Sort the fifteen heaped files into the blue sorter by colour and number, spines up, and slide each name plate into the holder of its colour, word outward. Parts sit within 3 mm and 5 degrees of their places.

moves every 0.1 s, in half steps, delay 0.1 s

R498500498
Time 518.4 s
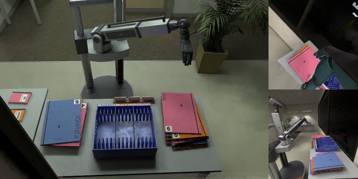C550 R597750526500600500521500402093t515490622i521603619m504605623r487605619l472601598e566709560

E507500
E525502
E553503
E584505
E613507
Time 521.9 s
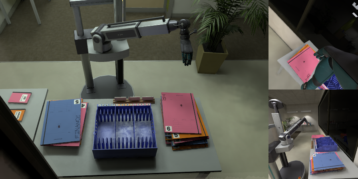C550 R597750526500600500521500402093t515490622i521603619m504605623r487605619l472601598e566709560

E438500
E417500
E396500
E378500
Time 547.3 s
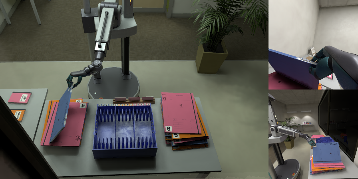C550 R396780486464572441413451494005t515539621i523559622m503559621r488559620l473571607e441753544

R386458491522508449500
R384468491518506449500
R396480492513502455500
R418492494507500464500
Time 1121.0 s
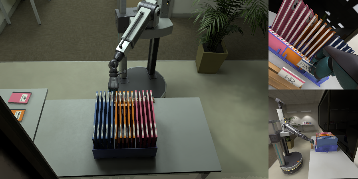C550 R469818496502593463504462407000t515540621i523554621m506555622r492528566l483530557e473774559

R444530477486502501500
R475524486
hold
R502500498500500500500
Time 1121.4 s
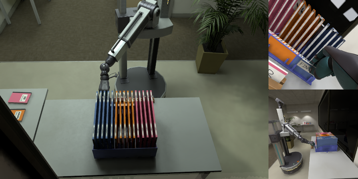C550 R458823492501589455503455411000t515540621i523554621m506555622r492528566l483530557e466780558

hold
R502500498
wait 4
R502500500
hold
hold
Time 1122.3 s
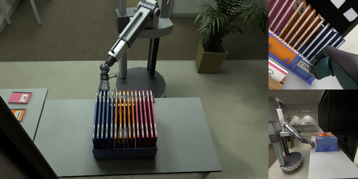C550 R458822493501589455503455411000t515540621i523554621m506555622r492528566l483530557e466780558

hold
R501498484500500496500
R500496472501502492500
R501498466
R501500470
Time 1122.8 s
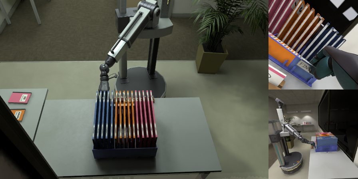C550 R458822489504589455500455411000t515540621i523554621m506555622r492528566l483530557e466780554

R502502480
hold
hold
hold
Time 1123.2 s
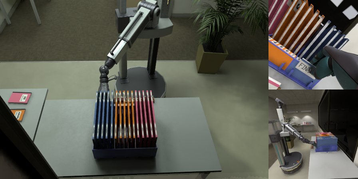C550 R458822486504589455500455411000t514540621i524555621m506555622r492528566l483530557e465780552

Rt501511496m500495498r500501498l501501500
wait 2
R502502498498500498500
R502504498498500496500
hold
R500504496500500498500
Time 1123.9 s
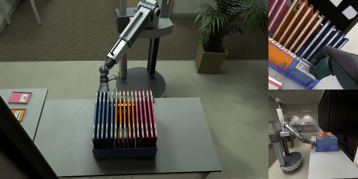C550 R458823486506589454499454411000t514540621i524555621m506555622r492529565l484531557e465781552

R500508496
R502512496
R502516496
R500516496
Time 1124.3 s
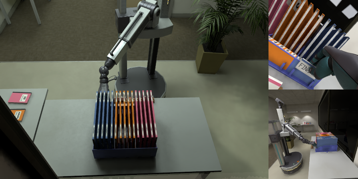C550 R459824486506589455499455411000t514540621i524555621m506555622r492529565l484531557e465783551

hold
hold
hold
R502504496t500505498i499497499m500497499
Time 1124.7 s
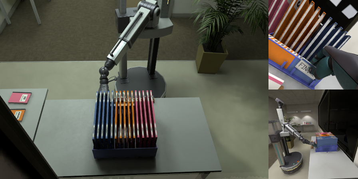C550 R458825486506589454499454411000t514540621i524555621m506555622r492529565l484531557e465783551

R503500494t500501500i500501500m500501500r500500499
Rt500499500r500500499
R500500496m500501500r499500500
Rt500499500i500501500m500501500r499500500
Rt500499500r500500499
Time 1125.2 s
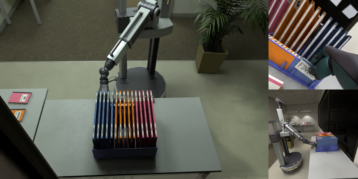C550 R458825485506589454499454411004t514537622i524557622m506556623r492529565l483531557e465783551

Rt500497500i500503501m500504500r500500499
Rm500503500
Ri500503501r500500502l500500502
Rm500501500r500501505l499501505
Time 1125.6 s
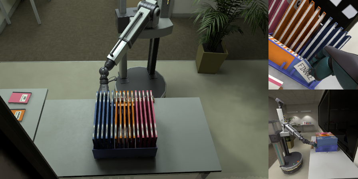C550 R458825485506589454499454411010t514535622i524560622m506560623r492529565l483531557e465783551

Rm500501500r500501505l499500506
Rt501500500l499501509
R502494502r499501503l500500506
R500470518r499502507l500501504
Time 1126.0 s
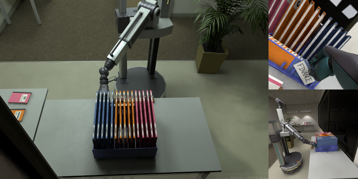C550 R458825485506589454499454411011t515534622i524561623m506561623r492529571l482532564e465783551

R499440534l500501502
R500414542r500501503l500501502
R500402542r500500502l500500504
R499406536r500500501
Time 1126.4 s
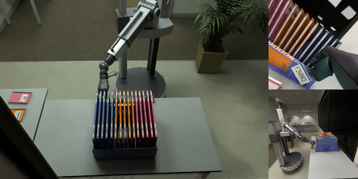C550 R458811493506589454499454411011t515534622i524561623m506561623r491531577l482533568e466769559

R500420528
R501452516
R500484504
hold
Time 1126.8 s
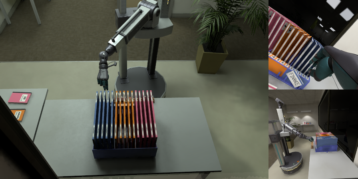C550 R458797498506589454499454411011t515534622i524561623m506561623r491531578l482532570e467759564

hold
hold
hold
B500499500
B499494500
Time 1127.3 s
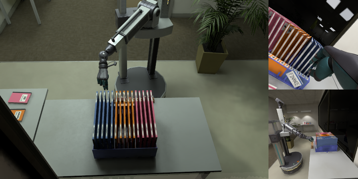C550 R458798498506589454499454411011t515534622i524561623m506561623r491531578l482532570e466759564

B497487500
B495479500
B494472500
B493465500
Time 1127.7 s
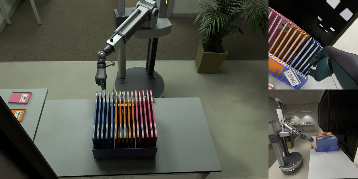C550 R452797498506589454499454411011t515534622i524561623m506561623r491531578l482532570e458759564

B492459500
B491454501
B490450501
B489445500
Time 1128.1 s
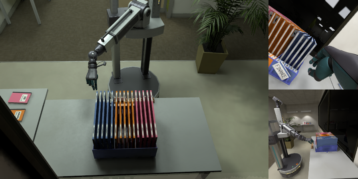C550 R436797497506589454499454411011t515534622i524561623m506561623r491531578l482532570e444759563

B489442500
B488440500
B488439501
B488437501
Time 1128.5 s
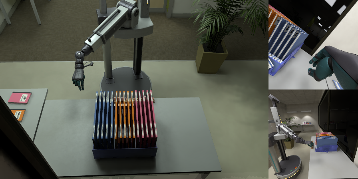C550 R409798496506589454499454411011t515534622i524561623m506561623r491531578l482532570e414759562

B488438500
B488440500
B488443500
B489445500
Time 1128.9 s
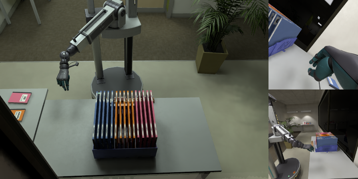C550 R383798495506589454499454411011t515534622i524561623m506561623r491531578l482532570e388759561

B490449501
B491454501
B492460500
B493466500
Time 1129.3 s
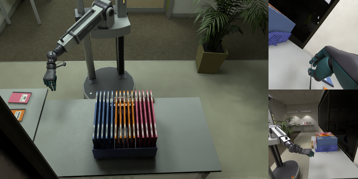C550 R362798495506589454500454411011t515534622i524561623m506561623r491531578l482532570e368759560

B495472500
B496479500
B497487500
B499494500
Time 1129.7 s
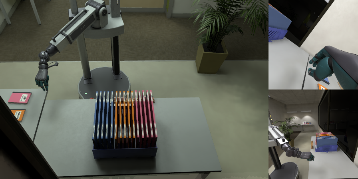C550 R351798494507589454500454411011t515534622i524561623m506561623r491531578l482532570e359759560

hold
hold
hold
hold
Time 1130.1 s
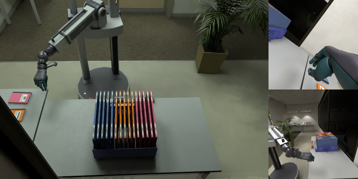C550 R350798494506589454500454411011t515534622i524561623m506561623r491531578l482532570e358759560

hold
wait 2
R500500524
R500500548
R501500558
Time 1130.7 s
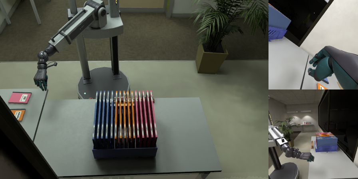C550 R350798498506589454500454411011t515534622i524561623m506561623r491531578l482532570e359759565

R499500552
R499500530
R501502510
hold
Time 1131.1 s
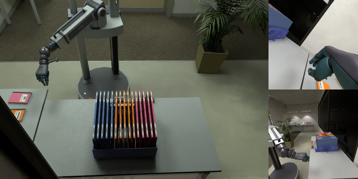C550 R350797507506589454499454411011t515534622i524561623m506561623r491531578l482532570e359759572

hold
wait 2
R498500498
hold
hold
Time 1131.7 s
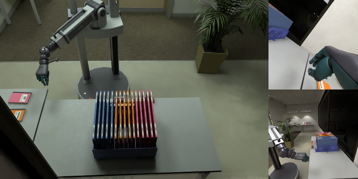C550 R350798507506589454500454411011t515534622i524561623m506561623r491531578l482532570e359759572

hold
R526500498496502500500t500497500i500502500m500503500
R552502499492504501500
R573504497492506501500i500502500
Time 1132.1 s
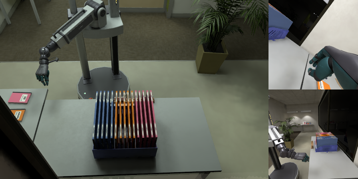C550 R353798507506588453499453412014t515533622i524562623m506562623r491531578l482532570e364760573

R579508491492506501500
R579516473492506501500
R580524457492506501500
R589528450494506501500
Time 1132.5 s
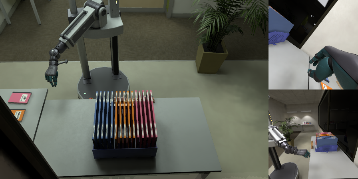C550 R369800503502585447495447415017t515532622i524563623m506564623r491531578l482532570e380764571

R603530451498506502500
R619528453500504502500
R630526458502504502500
R642524465506502503500
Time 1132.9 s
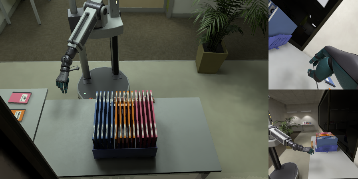C550 R387805494499584446493446416017t515531622i524563623m506564623r491531578l482532570e395768565

R641522475508500501500
R608516486506498501500
R571510495506498501500
R550506499
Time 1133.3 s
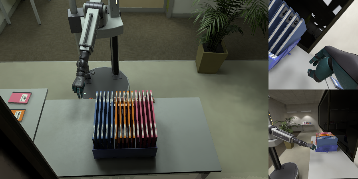C550 R416810489497587450493450414017t515531622i524563623m506564623r491531578l482532570e419770560

R546506500504498500500
R546508500504498500500
R546508500506498499500
R566510504508498499500
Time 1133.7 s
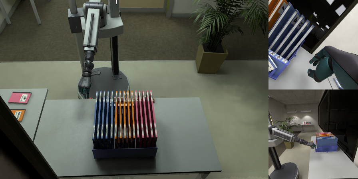C550 R426811489497588453494453412017t515531622i524563623m506564623r491531578l482532570e427769559

R605514512516496501500
R634514523522494502500
R637514535524492500500
R625510540522492500500
